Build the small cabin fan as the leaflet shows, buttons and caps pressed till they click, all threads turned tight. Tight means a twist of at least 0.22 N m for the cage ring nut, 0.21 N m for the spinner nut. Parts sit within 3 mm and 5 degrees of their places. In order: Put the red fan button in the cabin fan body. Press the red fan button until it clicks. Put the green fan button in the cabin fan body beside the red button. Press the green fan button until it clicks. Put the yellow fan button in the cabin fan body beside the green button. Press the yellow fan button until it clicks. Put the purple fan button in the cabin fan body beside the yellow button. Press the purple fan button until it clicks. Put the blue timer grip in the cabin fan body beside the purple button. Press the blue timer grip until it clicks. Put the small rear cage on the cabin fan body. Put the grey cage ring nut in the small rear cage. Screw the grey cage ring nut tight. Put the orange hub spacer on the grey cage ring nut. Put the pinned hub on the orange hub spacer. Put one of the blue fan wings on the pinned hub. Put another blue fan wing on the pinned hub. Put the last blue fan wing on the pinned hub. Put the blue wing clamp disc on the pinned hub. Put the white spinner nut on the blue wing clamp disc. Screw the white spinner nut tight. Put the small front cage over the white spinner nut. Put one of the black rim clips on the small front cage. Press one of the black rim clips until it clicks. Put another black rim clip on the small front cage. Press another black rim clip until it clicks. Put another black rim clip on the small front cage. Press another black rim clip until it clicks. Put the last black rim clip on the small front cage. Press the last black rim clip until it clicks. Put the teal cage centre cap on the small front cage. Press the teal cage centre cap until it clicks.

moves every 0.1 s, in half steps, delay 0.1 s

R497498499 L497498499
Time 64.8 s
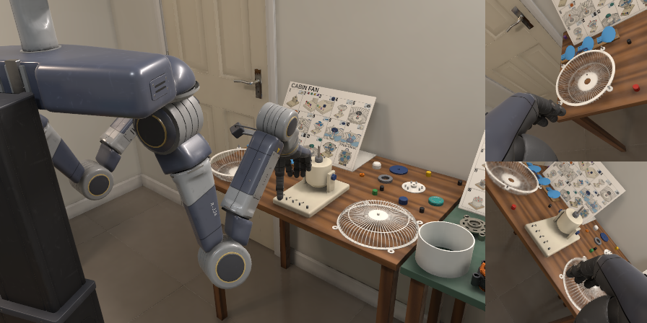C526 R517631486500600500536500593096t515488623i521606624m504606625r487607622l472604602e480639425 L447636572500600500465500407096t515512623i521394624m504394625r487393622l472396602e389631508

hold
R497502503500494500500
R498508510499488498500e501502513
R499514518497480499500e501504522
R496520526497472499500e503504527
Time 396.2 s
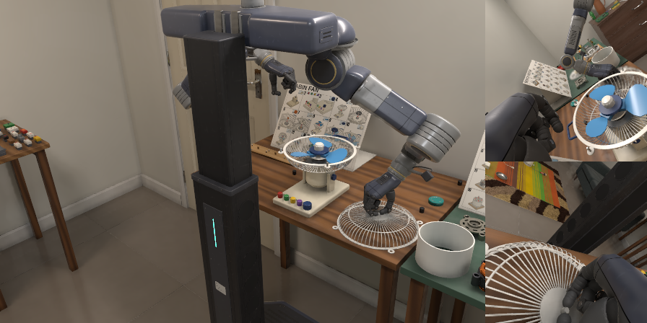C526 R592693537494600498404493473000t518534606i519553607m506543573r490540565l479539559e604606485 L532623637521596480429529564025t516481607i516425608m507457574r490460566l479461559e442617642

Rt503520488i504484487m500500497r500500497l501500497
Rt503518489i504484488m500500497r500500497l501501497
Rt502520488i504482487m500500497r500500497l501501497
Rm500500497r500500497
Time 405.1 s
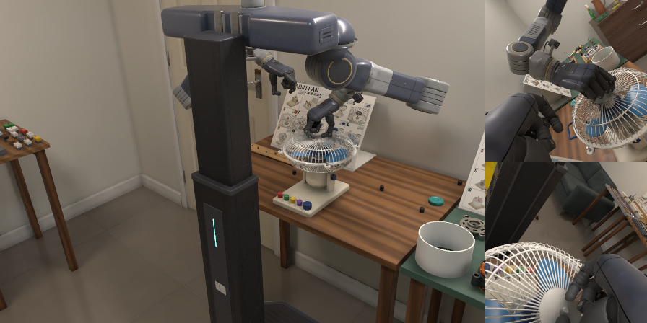C526 R555649594492600499402492483008t518530607i518563608m506543574r490541564l478540558e618596534 L532623637521596480429529564025t516481607i516425608m507457574r490460566l479461559e442617643

R504486494501504502500 L491504495t501495500
R509474492501510502500r500499501 L487516495i501505500
R524470485500518504500r500499501l501500500 L496546500502502499500i500504500
R542470475499524507500e509490435 L508578508503502501500
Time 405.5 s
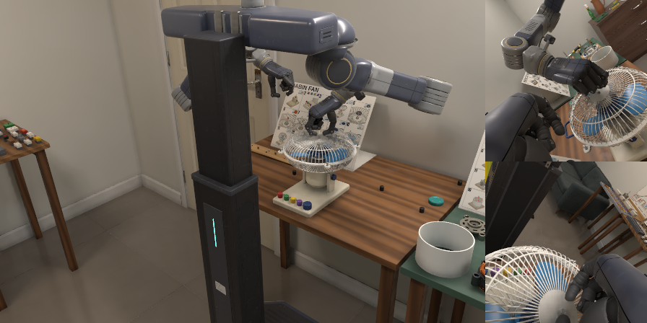C526 R557645592491600500401491490008t518530607i518563608m506543574r490540566l478539560e619595529 L530628637521596480430529565017t517476607i517432608m507457574r490460566l479461559e441620639

R556470469499532507500e505490412 L526596519503502503500t500498500
R567472464500538509500e497494399 L541602528505504502500t499501499
R572470460501540508500e486498395 L550602535507506501500t500498499i501503499m500500499r500500499l500500499
R572466460501540508500e479496398 L554600538508506503500i500500499m499500500r499500500l500501500
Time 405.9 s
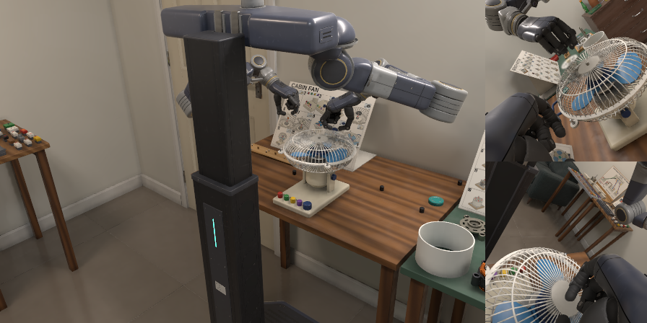C526 R574637584484599504404484521008t518530607i518563608m506543574r490540566l479539559e619594507 L540653645519597483432526568014t517475606i518434607m507457574r490460566l479461559e447624638

R570464460502542510500e471494405 L554598533511508504500i500502499r500500499
R566462462502542510500e468494413 L551600526511508504500t500499500i499498500m500500501r500500501l500500501
R562462462503538507500e467494425 L536602502512508501500i500499501
R557462466502536505500 L515598474512510501500
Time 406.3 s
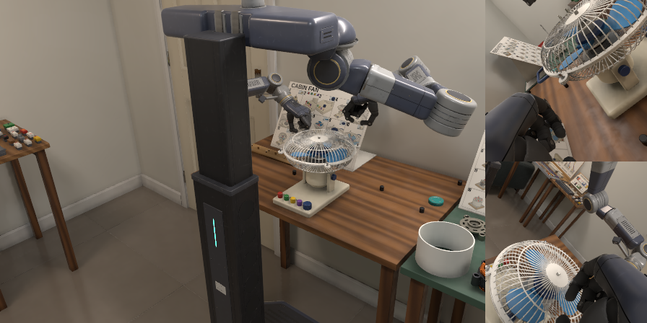C526 R587630577480597511414477546008t518530607i518563608m506543574r490540566l479539559e612593487 L549673649515598488435519574013t517473606i517433607m506457574r490460566l479461560e459625642

R548464470502532505500 L486576447512510503500e495522469
R541468473502528505500 L464552433512508503500e470522456
R536474478504524505500 L458534435512508501500e462520453
R530480483503520503500 L463524446509508500500
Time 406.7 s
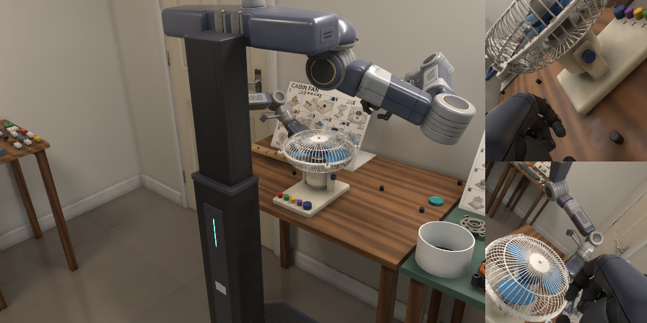C526 R597623572479596519428472563008t518530607i518563608m506543574r490540566l479539559e605592477 L544686636512599495440511579013t517473606i517433608m506457574r490460566l479461560e454630633

R521494488501514502500 L472520462507506501500
R514506492501510502500 L481518476505504502500
R505506498501506502500 L488510488
hold
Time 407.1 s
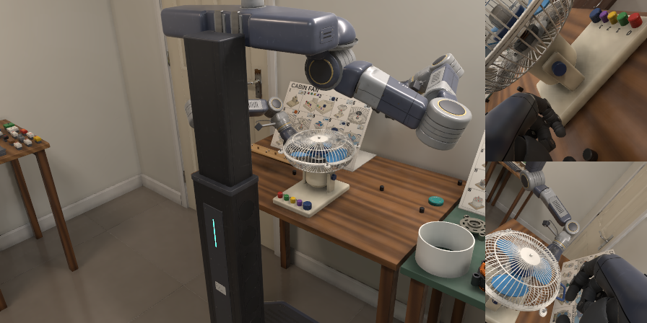C526 R601623570479595521434470569008t518530607i518563608m506543574r490540566l479539559e603593474 L540690630511599499443507582013t517473606i517433608m506457574r490460566l479461560e451632628

R497498499 L497500499
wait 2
R497500499
R496500500
R496500502 L496498502
R496500502
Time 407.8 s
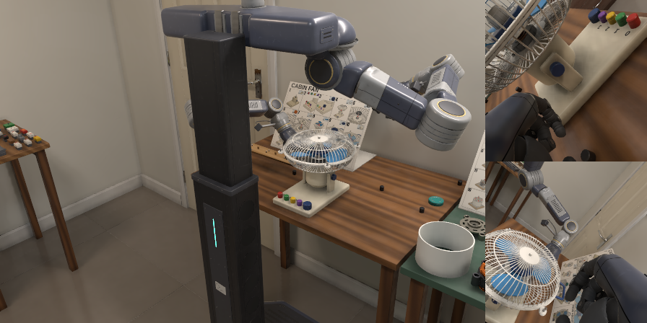C526 R601623570479595521434470569008t518530607i518563608m506543574r490540566l479539559e603593474 L540690630511599499443507582013t517473606i517433608m506457574r490460566l479461560e451632628

hold
hold
hold
L499514498
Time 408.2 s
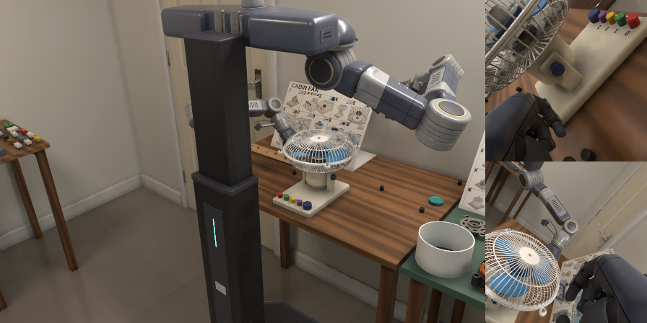C526 R600623571479595521434470569008t518530607i518563608m506543574r490540566l479539559e603593474 L539690631511599499443507582013t517473606i517433608m506457574r490460566l479461560e451632628

L499530498
L499536498
L499536498
L497532499
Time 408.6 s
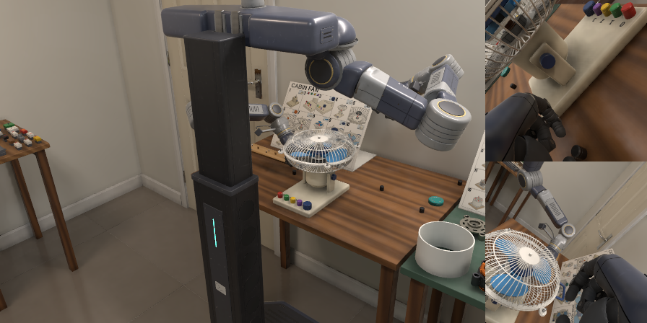C526 R600623571479596521434470569008t518530607i518563608m506543574r490540566l479539559e603593474 L540698630511599499443507582013t517473606i517433608m506457574r490460566l479461560e453633627

L497524499t500496500i500505500
L497514499
L497508499t501496500i501505500
Li501505500
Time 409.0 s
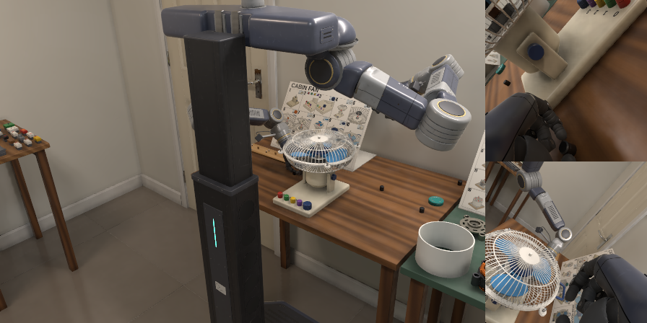C526 R600623571479596521434470569008t518530607i518563608m506543574r490540566l479539559e603593474 L539702630511599499443507582007t517470606i518438608m506457574r490460566l479461560e453634626

Lt500498500i500505500
Lt500498500i501505500
Lt500501500i500501499
Lt501498498i501504497m500500499r500500498l500500499
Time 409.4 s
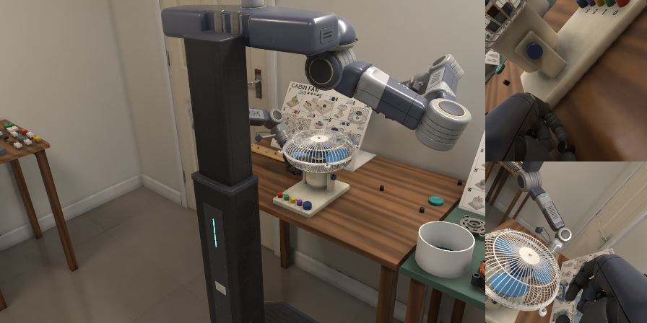C526 R601623571479596521434470569008t518530607i518563608m506543574r490540566l479539559e603593474 L539702630511599499443507582004t517469607i519442609m506457574r490460566l479461560e454634626

Lt501494497i501506496m500500497r500500497l501500497
Lt501491496i502508496r500500497
Li501507496m500500497r500500497l501499497
L498496501500502500500t500495498i500506498m500500497r500500497l501500497
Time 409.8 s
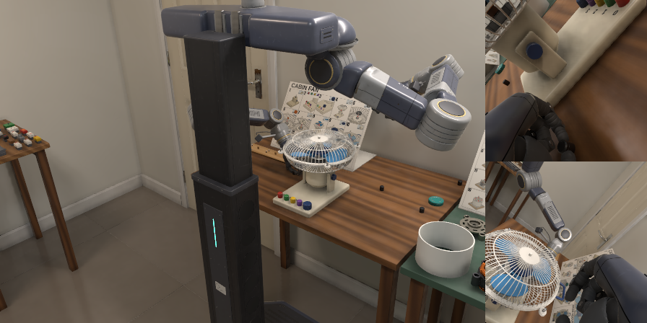C526 R601623571479596521434470569008t518530607i518563608m506543574r490540566l479539559e603593474 L539702630511599499443507582002t518467606i519442607m506457571r490460563l479461557e454634626

L498480505500504500500t500497499i500505499m500500497r500500497l501500498
L494462511500506500500m500500497r500500497l500500498
L483444516502510499500m500500497r500500497l500500498
L470430516500516500500i501505497m500500497e476474530
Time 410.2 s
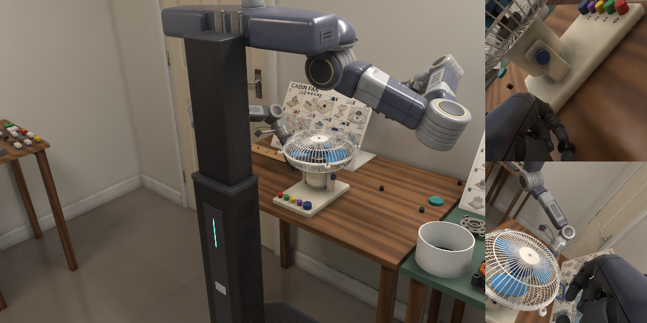C526 R601623571479595521434470569008t518530607i518563608m506543574r490540566l479539559e603593474 L537692633511599499448507585002t518467607i518442609m507457567r490460559l479460553e452632629

L455416507500520500500m500500497r500499498l500499498e467470530
L447408493500522500500t501496498i501506497e461472520
L446410471500522500500t501495497i501506497m500499498e460476509
L450414452498520501500t500494496i501507496r500499499l500499499e465478505
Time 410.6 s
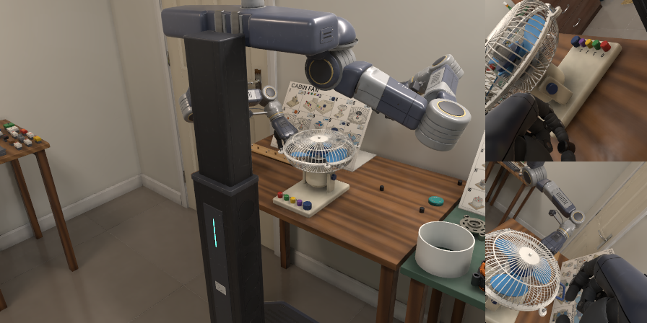C526 R600623571479595521434470569008t518530607i518563608m506543574r490540566l479539559e603593474 L528675631511599498461507592002t518467606i518442608m507456564r490459558l479459552e443626633

L460420434498520501500t501493496i502508496
L471426423498520501500t501492496i502509496m500499499r499499499l500499499
L480434415501520502500i502509495r499499499
L489442411501520502500
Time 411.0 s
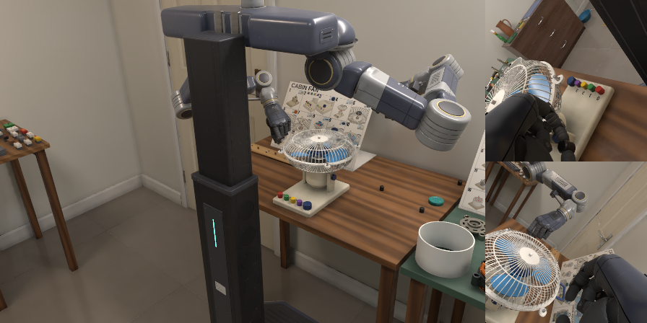C526 R600623571479596521434470569008t518530607i518563608m506543574r490540566l479539559e603593474 L521658615510599496475506597003t518467606i519442608m507455563r490458556l478458551e439623633

L498450416498516501500r500499499
L502460425498514501500t501493496i501508496
L507470436498512501500t501494497i501507497
L509482446497510499500t500497498i500504498
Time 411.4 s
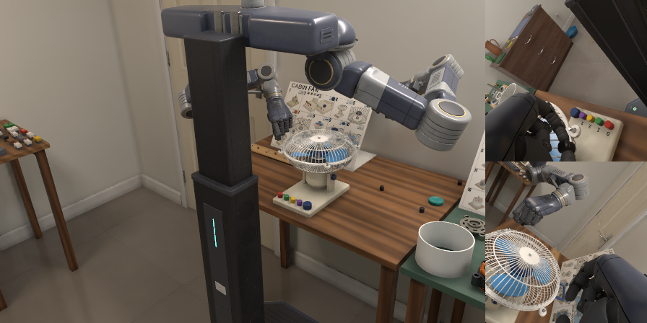C526 R601623571479596521434470569008t518530607i518563608m506543574r490540566l479539559e603593474 L522649598509599495487506599003t518467606i519442608m507455563r490457556l478458551e447625636

L507500462499508498500
L503512477
L500510489500502500500r500500501
hold
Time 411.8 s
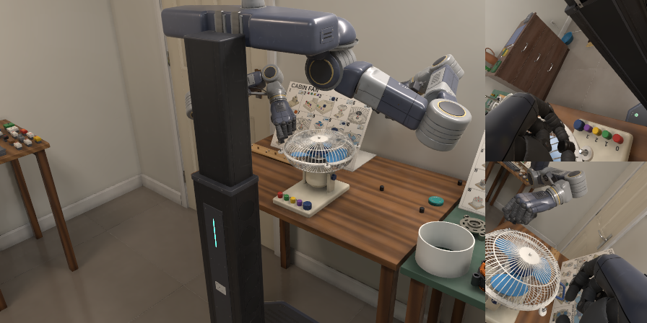C526 R601623570479596521434470569008t518530607i518563608m506543574r490540566l479539559e603593474 L524650592509599494491506599003t518467606i519442608m507455563r490457556l478458551e450626637

hold
L498500501
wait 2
L495510502
L493522503
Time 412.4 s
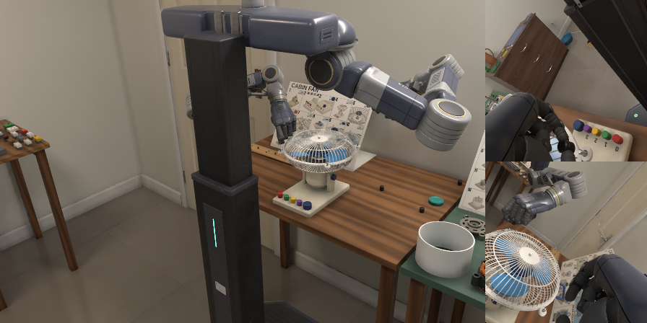C526 R601623571479595521434470569008t518530607i518563608m506543574r490540566l479539559e603593474 L524651592509599494491507599003t518467606i519442608m507455563r490457557l478458551e450626636

L496520500
L499512498
L503510497
L504510494
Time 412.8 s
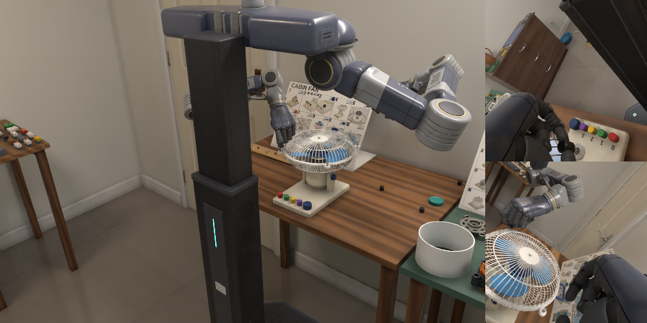C526 R600623571479596521434470569008t518530607i518563608m506543574r490540566l479539559e603593474 L523655592509599494491506599003t518467606i519442608m507455563r490457557l478458551e448626636

L500510496
L497508499
L496506500t501497498i501505498m500500501l500500501
hold
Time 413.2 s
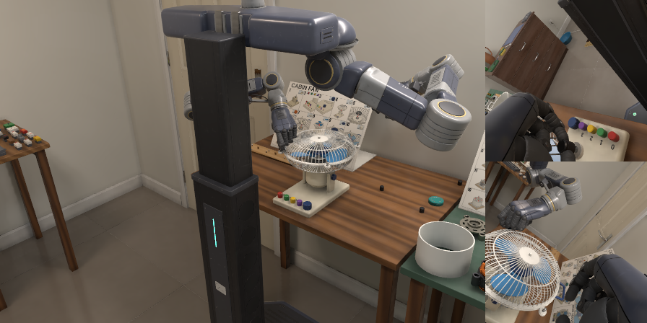C526 R601623571479596521434470569008t518530607i518563608m506543574r490540566l479539559e603593474 L524657592509599494491507599003t518467606i519442608m507455563r490457557l478458551e448626635

hold
hold
Lt500499499i500502499
Lt499500500i500501500
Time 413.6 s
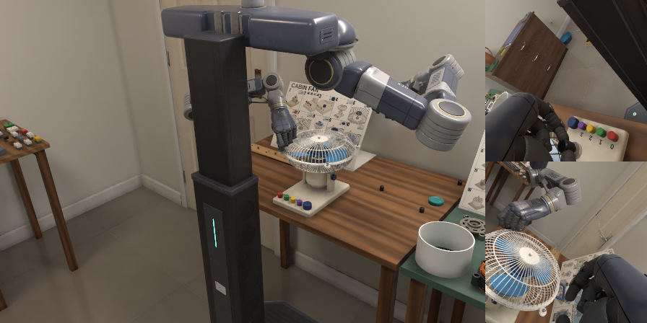C526 R601623571479595521434470569008t518530607i518563608m506543574r490540566l479539559e603593474 L524657592509599494491507599003t518467606i519442608m507455564r490457557l478458552e448626635

Lt500502500i500499500
Lt500504501i500497500
Lt500504501i500496499
Lt500507501i499492499m500501502r500500502l500500501
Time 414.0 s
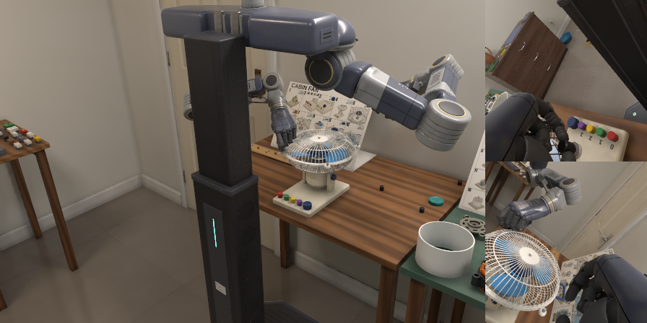C526 R600623571479596521434470569008t518530607i518563608m506543574r490540566l479539559e603593474 L524657592509599494491507599007t518470607i519439609m507455564r490457557l478458552e448626635

Lt500503499m500501505r500502503l501502504
Li499496500m500500506r500503504
Lm500500506r500502504l500501502
Lm500501505r500502503l501502503
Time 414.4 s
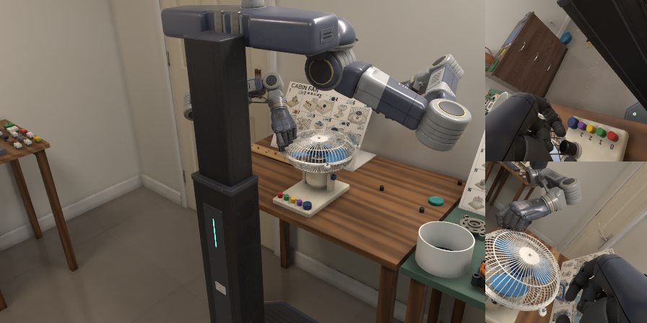C526 R601623571479595521434470569008t518530607i518563608m506543574r490540566l479539559e603593474 L524657592509599494491507599014t518474606i518432608m507456569r490460561l478460555e448626635

L498494501m500501504r500500502
L498486501t499500500r500500502l501501503
L498482496r500500502
L498484490r500500502
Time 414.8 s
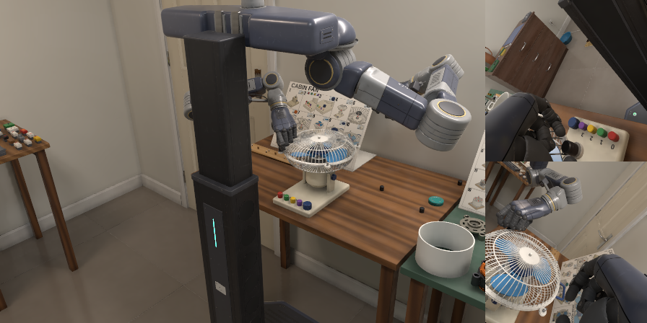C526 R601623571479596521434470569008t518530607i518563608m506543574r490540566l479539559e603593474 L524655592509599494491506599014t517473606i517432608m507457574r490461564l479462558e449626636

L498488481r500499501l500499501
L499496472r500499501
L498504475i500501500
L497510488
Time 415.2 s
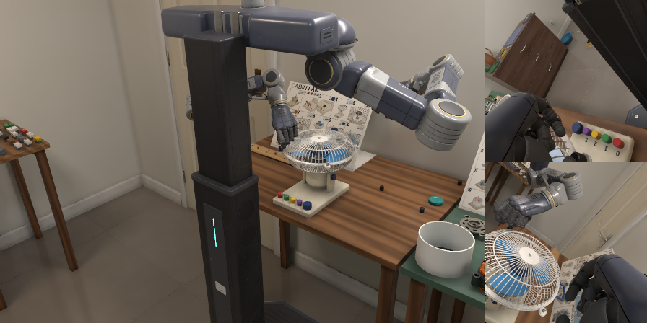C526 R601623571479596521434470569008t518530607i518563608m506543574r490540566l479539559e603593474 L524653587509599494491507599014t517473606i517432608m507457574r490460566l479461559e451628635

L497514499
L497514503
L497514503
L498516505
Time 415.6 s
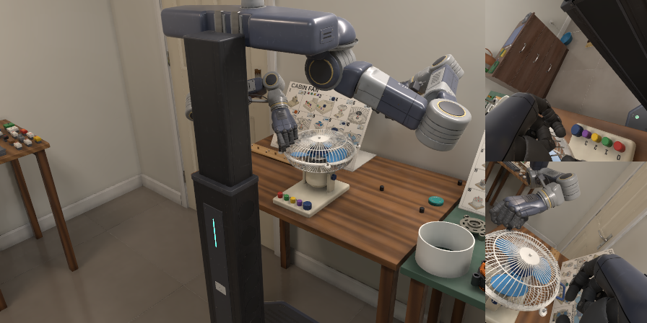C526 R600623570479596521434470569008t518530607i518563608m506543574r490540566l479539559e603593474 L524655587509599494491506599012t516472604i517433608m507457574r490460566l479461559e450627635

Lt501502503
Lt502503505
L498512501t502504506
Lt502505507
Lt502506507
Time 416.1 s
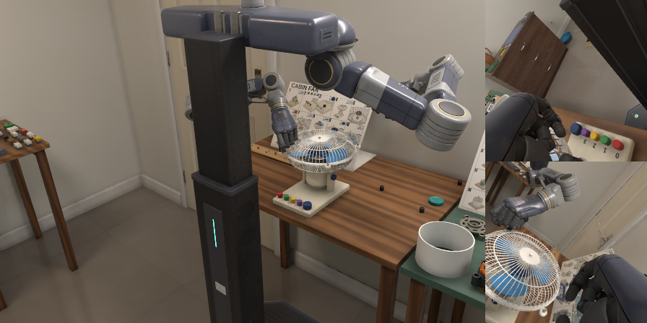C526 R600623570479595521434470569008t518530607i518563608m506543574r490540566l479539559e603593474 L524655587509599495491506599010t516470603i517433608m507457574r490460566l479461559e450627635

R501500497499500498500t499497500i499504500 L498506501
R507502495499498498500 L498492501t503507507
R515520494498494496500e504498505 L499476512496496500500t503508506
R524548490498490495500e504506509 L502462530494486501500e490500493
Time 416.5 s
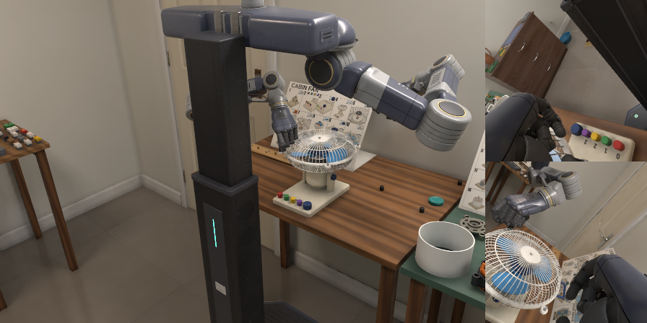C526 R602624570480596521433471568012t517528607i517567608m506543574r490540566l479539559e603593475 L524653587509599495491506599014t518474609i517433608m507457574r490460566l479461559e450627636

R532572484497488493500e503516512 L506456548492478501500t499499498
R539586479496488491500e502522514 L509456564489474500500t498496496
R542592475496486491500e504522520 L510458577489470500500
R545594474498486490500e508520523 L512460582489468500500
